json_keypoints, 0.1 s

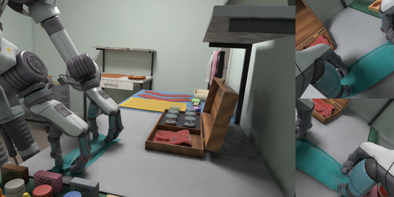R 430 -356 803, -8 1 -100, 99 -13 -8, 28, tips 21 34 153, 30 82 155, 6 83 155. L 472 -170 803, -8 1 -100, -97 25 8, 28, tips 21 -34 153, 31 -82 155, 7 -83 155. Camera 648 -844 1096, -3 98 -22, 100 5 6
{"right": {"points": [438.9, -358.1, 922.5, 405.7, -353.3, 804.8, 453.4, -359.4, 800.9], "thumb": [21.5, 33.7, 153.3], "index": [30.0, 82.1, 154.6], "middle": [5.7, 82.6, 154.6]}, "left": {"points": [481.3, -171.3, 922.6, 448.8, -164.2, 804.8, 495.3, -176.2, 801.1], "thumb": [21.3, -33.7, 153.1], "index": [30.6, -81.9, 155.0], "middle": [6.5, -82.7, 154.8]}}

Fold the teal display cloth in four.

{"right": {"points": [428.3, -347.8, 918.9, 393.5, -342.9, 801.6, 441.5, -348.9, 797.2], "thumb": [21.8, 33.2, 153.4], "index": [29.6, 82.5, 154.4], "middle": [5.7, 83.1, 155.1]}, "left": {"points": [470.4, -160.8, 918.5, 436.5, -152.9, 801.2, 483.3, -164.9, 796.9], "thumb": [21.4, -33.5, 153.2], "index": [30.7, -81.5, 155.0], "middle": [5.5, -82.8, 154.8]}}
